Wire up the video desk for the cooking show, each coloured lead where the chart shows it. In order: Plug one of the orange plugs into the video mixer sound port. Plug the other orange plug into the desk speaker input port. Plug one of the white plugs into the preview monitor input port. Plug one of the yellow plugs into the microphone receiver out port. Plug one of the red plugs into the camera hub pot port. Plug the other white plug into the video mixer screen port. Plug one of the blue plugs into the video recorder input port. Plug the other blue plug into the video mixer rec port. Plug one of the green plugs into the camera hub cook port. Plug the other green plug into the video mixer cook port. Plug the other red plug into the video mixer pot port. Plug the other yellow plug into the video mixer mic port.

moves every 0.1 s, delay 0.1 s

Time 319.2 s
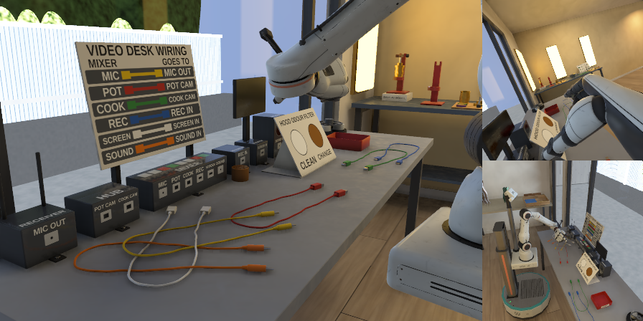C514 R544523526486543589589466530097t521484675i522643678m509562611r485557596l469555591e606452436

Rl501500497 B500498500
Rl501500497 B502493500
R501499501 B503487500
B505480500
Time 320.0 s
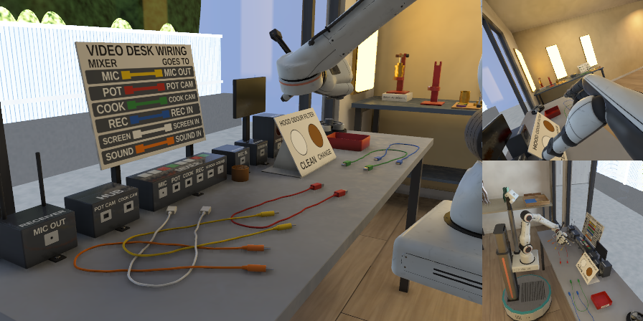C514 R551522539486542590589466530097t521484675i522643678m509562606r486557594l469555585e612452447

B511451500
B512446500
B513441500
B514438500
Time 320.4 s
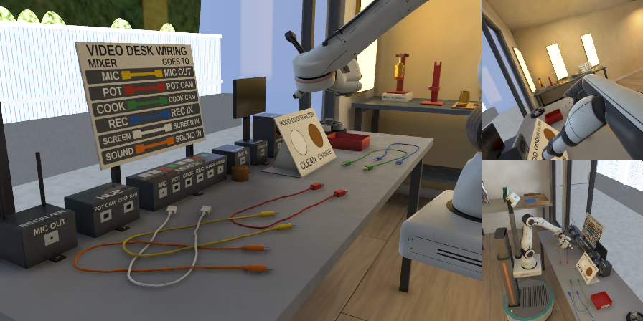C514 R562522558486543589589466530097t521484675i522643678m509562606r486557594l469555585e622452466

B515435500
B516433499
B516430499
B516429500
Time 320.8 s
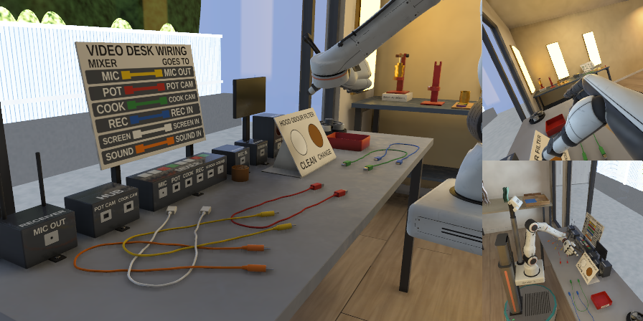C514 R576522584487543590589466530097t521484675i522643678m509562606r486557594l469555585e636452491

B516428500
B517429500
B517430500
B516433500
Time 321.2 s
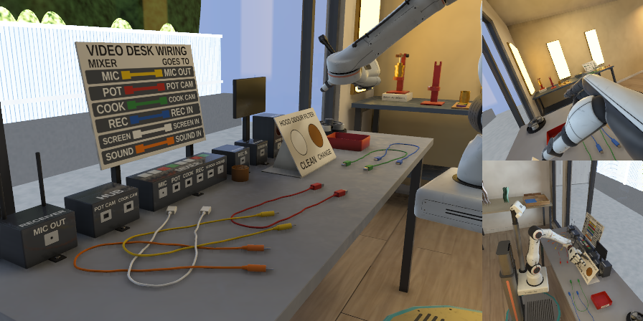C514 R591522613486543589589466530097t521484675i522643678m509562606r486557594l469555585e651452519

B515435500
B514436500
B514439500
B513444500
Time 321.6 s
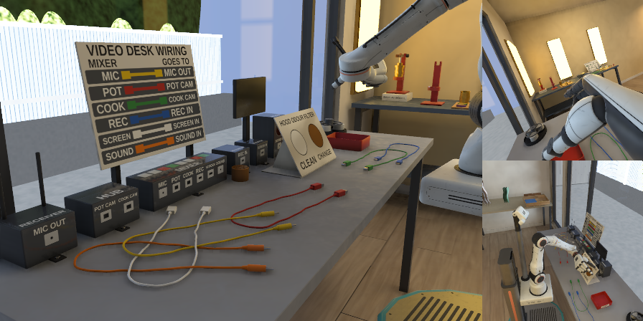C514 R606522638486543589589466530097t521484675i522643678m509562606r486557594l469555585e666452545

B512448500
B511453500
B510458500
B508463500
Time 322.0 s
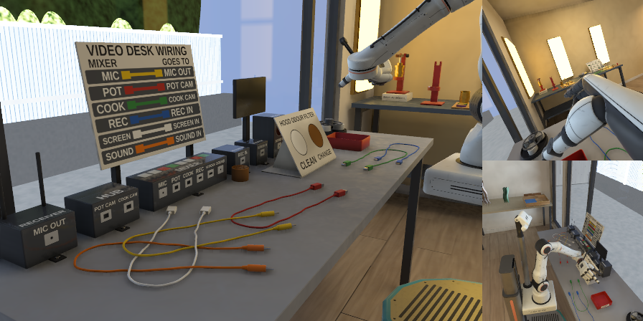C514 R616522658486543589589466530097t521484675i522643678m509562606r486557594l469555585e677452566

B506469500
B505476500
B504483500
B503489500
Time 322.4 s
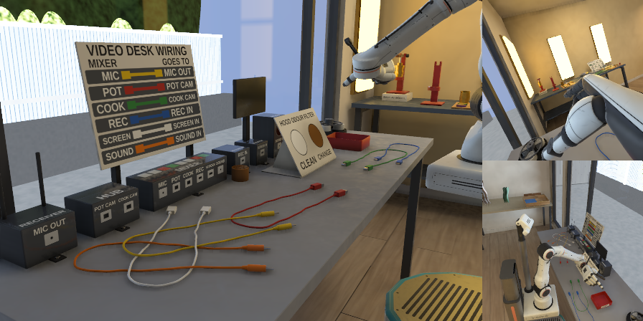C514 R623522669486543589589466530097t521484675i522643678m509562606r486557594l469555585e684452578

hold
hold
hold
R496501500497500498500t500505501i500496500
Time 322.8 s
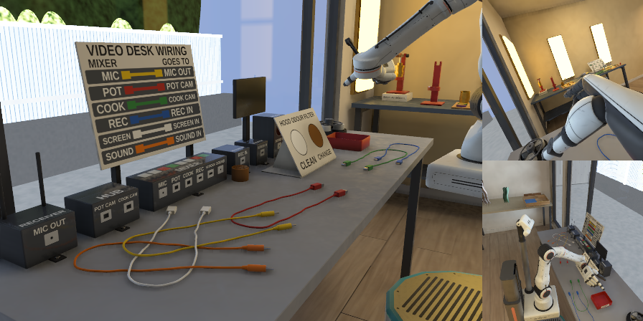C514 R623522671486543589589466530097t521484675i522643678m509562606r486557594l469555585e685452581

R489503500493500496500t500511501i500491500
R482504498489499494500t500514501i500492499
R477506497486498493500t500513500i500494498
R475506495484497492500t500512500i500493499
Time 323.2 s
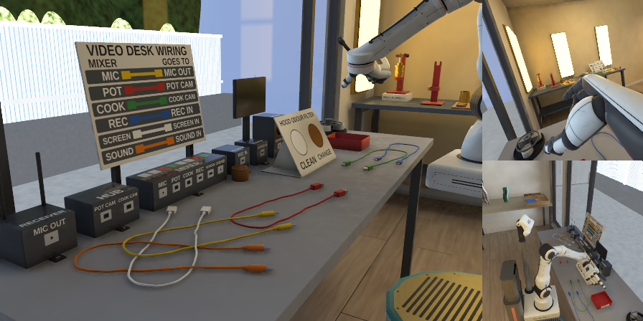C514 R617525670489554584586464535079t522497677i522633678m509562606r486557594l469555585e683452581

R474506494484496492500t500513500i500488500
R473504493484495493500t500513500i500487500
R473504492484494494500t500512500i500487500
R472503490484493494500t500509498i499487491
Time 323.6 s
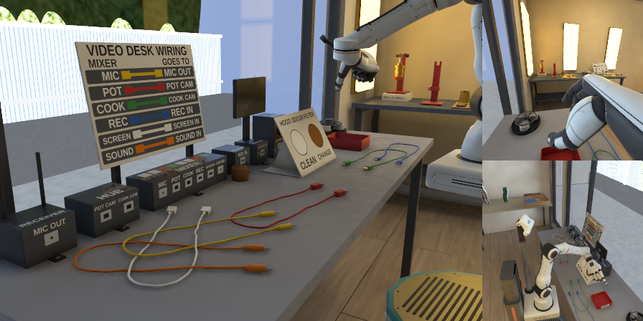C514 R605528666493573568580464548056t522513677i522619678m509562606r486557594l469555585e677454582

R472503489485492494500t500509493i500488485
R471502488486491495500t500510486i502489481
R471501488486490496500t500508486i502490487
R471499487486489496500t500503492i502490494
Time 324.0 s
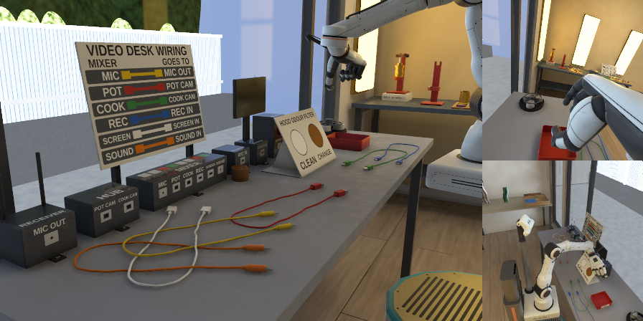C514 R592530660494587549570469564034t522527666i523601660m509562606r486557594l469555585e672455583

R471498486486488496500t502506491i501496499
R471498485487487497500t502511493i500496500
R471497484487487498500t500502499i500498499m500500499l501501499
R471495484488487498500t500505500i501491497m500500496r500501497l501501497
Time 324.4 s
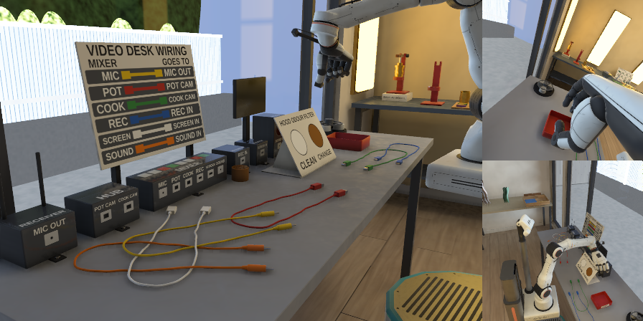C514 R579531653493595530556479580021t524536655i524594657m509562606r486557594l470555585e667457584

R471494483488486498500t500499499i500498500m500500501r499500500l501500500
R472493483489486499500t502506497m500500502r500500501l500500501
R473492482490485499500t501504496i501497499m500500501r499500500l500500501
R476493482490485499500t501502499i500501500m500501500r500500501
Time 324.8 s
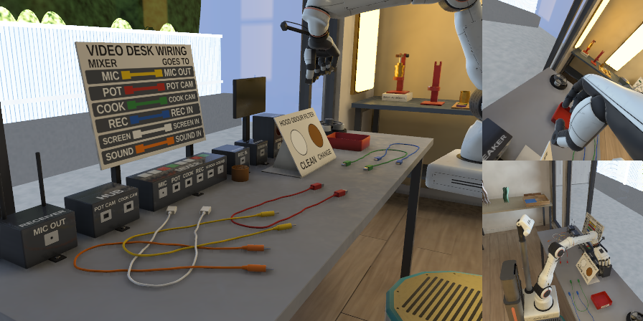C514 R566528644493599512537492592017t524539655i524592656m509561605r486557594l470555584e663459585

R478495481490485499500t500502499i500498499r500500499
R483496482491484499500t500500501i499503501m500500501r500500501
R486498481492484498500
R490499482492485497500t500500501
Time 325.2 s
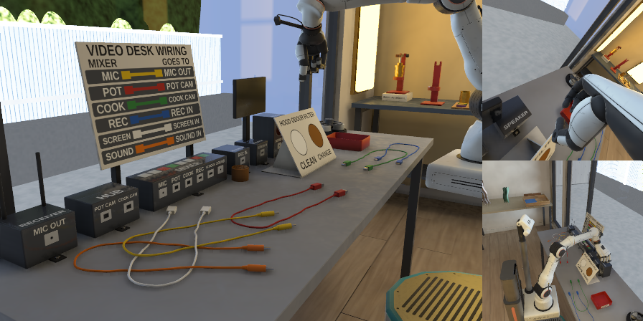C514 R556527635497600497515504599015t524541654i525591656m509562605r486557593l470556584e659460585

R493502481492485497500
R497503482492485497500
R499504482492484497500
R500505483492484497500
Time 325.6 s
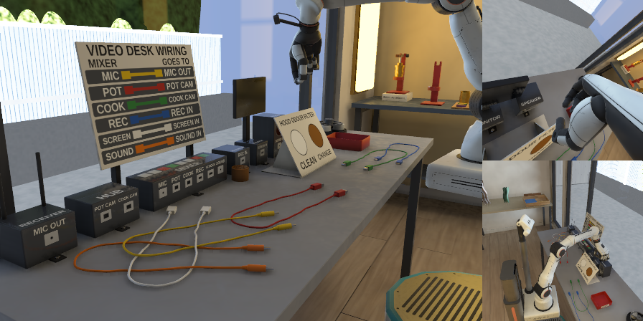C514 R553528626505599486492515599015t524541654i524592656m509562605r486557594l470556584e658461585

R500506483492485497500
R500506483493485497500
R499506483493484497500
R498506484493484498500
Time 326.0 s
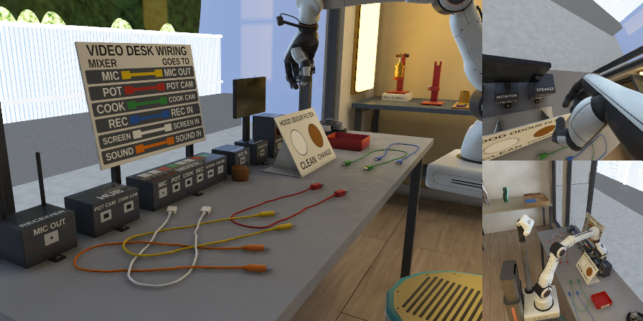C514 R553531618516596478470526592015t524541654i524592656m509562605r486557594l470556584e658461585

R497507485493484499500
R497508485493484499500
R497508485494484500500
R496509486494484500500
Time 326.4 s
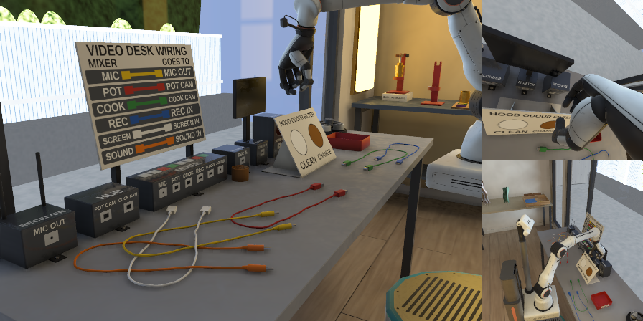C514 R551535611525593474449535578015t524541654i524592656m509562605r486557594l470556584e657461585

R495511488494484501500
R492516491495486501500
R491520495496489501500
R493521499
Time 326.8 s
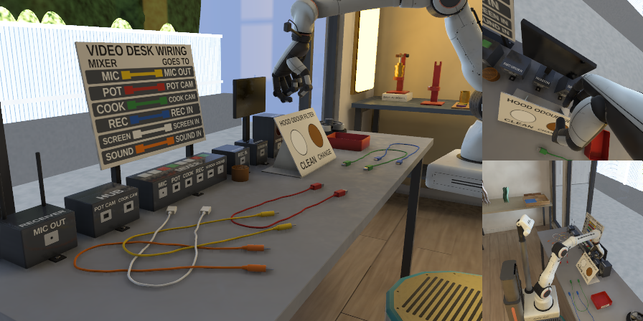C514 R548541606531591474433541562015t524541654i524592656m509562605r486557594l470556584e655463586

R495517503499499502500
R498509503
hold
hold
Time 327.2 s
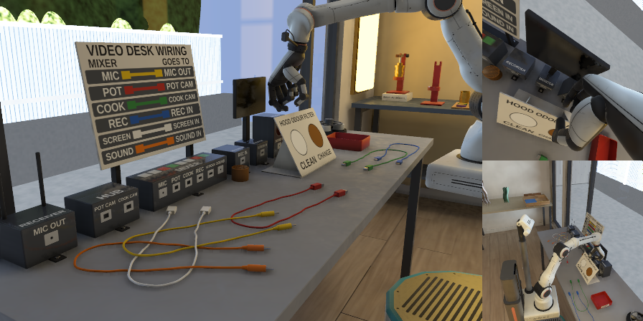C514 R545547606531591474430541559015t524541654i524592656m509562605r486557594l470556584e652465587

hold
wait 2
R502498500
R503498501
hold
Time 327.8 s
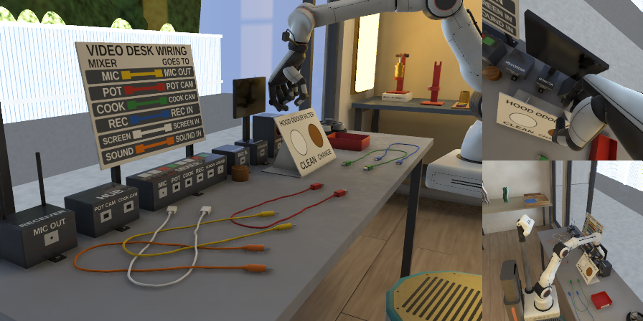C514 R546547607531591474430540559015t524541654i524592656m509562605r486557594l470556584e652464587

hold
hold
R501502497
R501505493
R503511491
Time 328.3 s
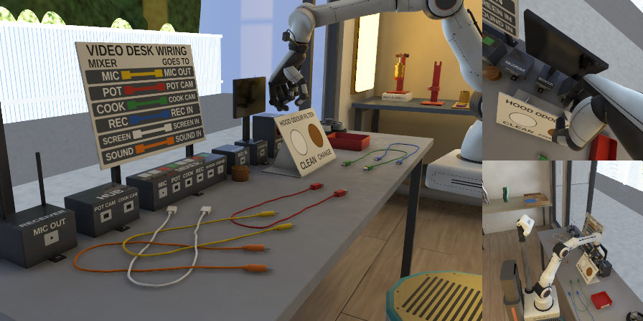C514 R546547606531591474430540559015t524541654i524592656m509562605r486557594l470556584e652464587

R506514491
R508515493500499500500
R508513495
R507510497
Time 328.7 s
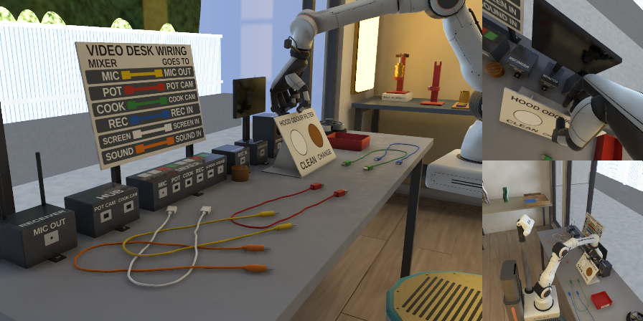C514 R547553603531591474430541559015t524541654i524592656m509562605r486557594l470556584e653463586

R505506498
R503503499
hold
hold
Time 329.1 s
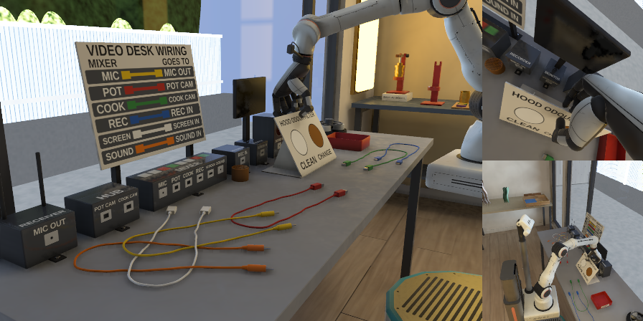C514 R549556602531591474430540559015t524541654i524592656m509561604r486557594l470556584e654463585

hold
Rt500505500i501495500
hold
hold
Rt500502500i500495500
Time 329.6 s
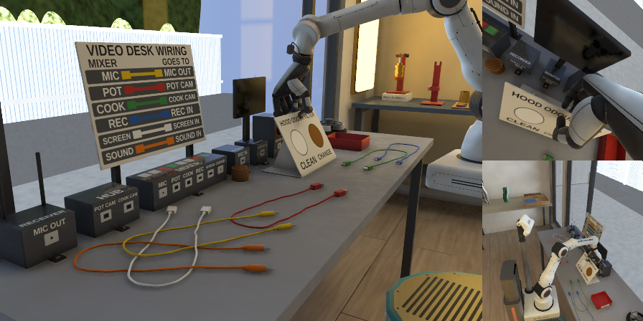C514 R549556602531591474430540559009t524545654i525588656m509561604r486557594l470556584e654463585

hold
Rt500502500i500495500
Rt500503500i501495500
Rt500503500i501495500
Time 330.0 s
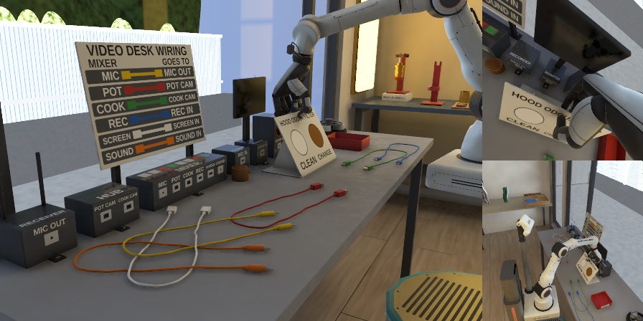C514 R549556602531591474430540559004t525547655i525584657m509561604r486557594l470556584e654463585

Rt500504500i501495500
Rt500504500i500495500
Rt500504500i500495500
Rt500499500i500499500
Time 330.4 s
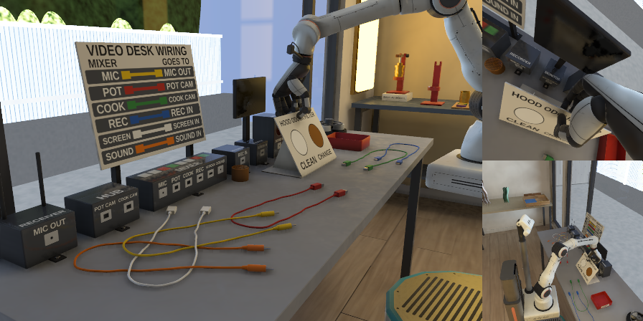C514 R549556602531591474430540559000t524551655i526578657m509561604r486557594l470556584e654463585

Rt501504497i501496497m500500499r500500498l500500499
Rt501511494i502491493m500500496r500500496l501500496
Rt502518491i503485490m500500495r500500496
Rt502517491i502487492m500500496r500500496l501501496
Rt503518491i503486492m500500496r500500496l501501496
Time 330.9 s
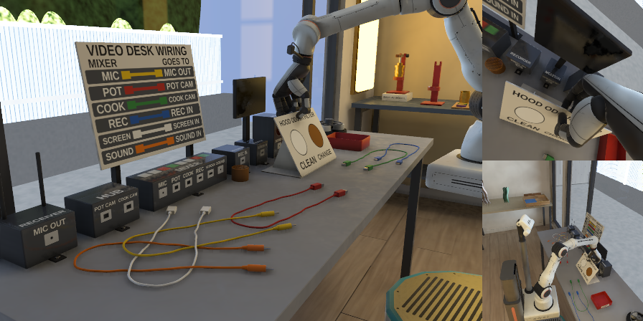C514 R549556602531591474430541559000t525553653i527573654m509562600r486557590l470556581e654463585

Ri502485492m500500496r500501496
Rm500500496r500501496l500501497
R502494500m500500496r500501496l500501497
R502483500m500500496r500501496l500501497
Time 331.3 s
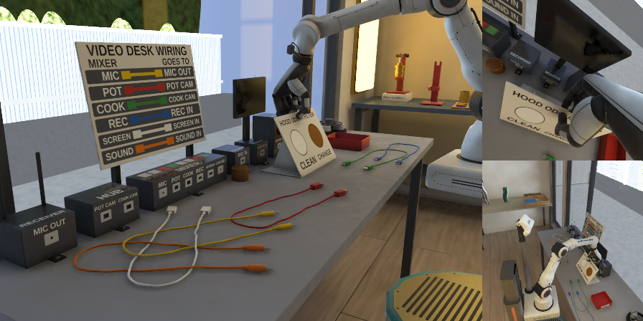C514 R549556602531591474430541559000t524554654i527573655m509562595r486557586l470557577e654463585

R503469504
R506457510m500501497r499501497l500501498
R513460521
R519470533499500500500m500502498r499502498
